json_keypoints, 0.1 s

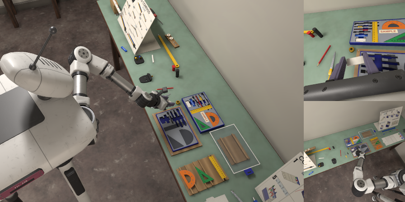R 765 65 878, 77 0 -64, 0 -100 0, 45. Base. Camera 69 -724 2186, 37 51 -78, 80 -60 -1
{"arm": {"points": [673.3, 65.8, 955.3, 765.4, 98.0, 878.2, 765.1, 33.0, 878.2]}, "base": [0.0, 0.0, 0.000]}

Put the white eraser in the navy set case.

{"arm": {"points": [632.8, 62.8, 949.6, 729.0, 77.1, 873.0, 718.7, 16.7, 873.3]}}
